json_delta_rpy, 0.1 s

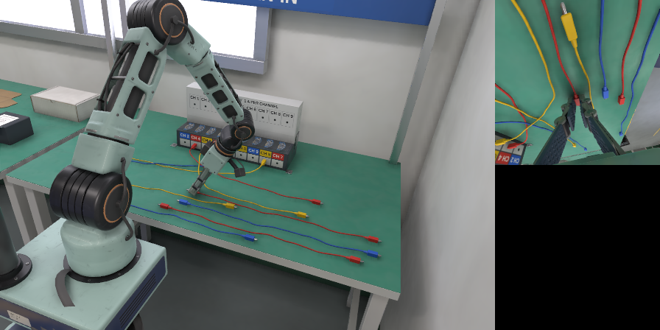R 455 4 25, 1 50 -87, -100 0 -1, 11. Base. Camera -407 -434 674, 82 26 -50, 34 -94 6

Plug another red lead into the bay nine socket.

{"arm": {"position": {"x": -0.1, "y": -1.0, "z": 3.0}, "rotation": {"roll": 0.3, "pitch": 0.0, "yaw": -0.5}, "grip": 0.00}}
